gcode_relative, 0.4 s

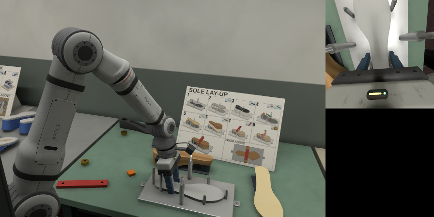R 294 -371 30, -7 -20 -98, -95 32 1, 57. Base. Camera -472 -333 631, 93 1 -38, 2 -100 2

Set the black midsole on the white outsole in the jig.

G91 G1 X16.1 Y-2.9 Z67.1 A-1.3 B-2.0 C0.3 S70.6
